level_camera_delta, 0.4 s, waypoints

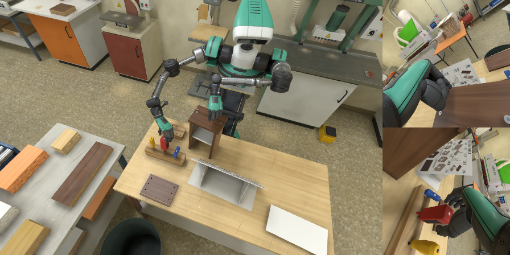R -132 986 671, -18 94 -29, 83 -2 -56, 61, tips 15 10 124, 21 86 125, 4 86 125, -13 86 122, -27 88 109. L 130 833 683, -3 95 -30, 8 30 95, 0, tips 21 -44 80, 18 -45 123, 6 -44 75, -10 -40 66, -22 -39 60. Base. Camera 1209, 2 80 60, 100 -3 0

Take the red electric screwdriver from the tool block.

R503485514492470507501t500499500i500500500m500499500r500499500l500500500 L500500500t501499500i499498500m500500500r500500500l500500500 B500500500
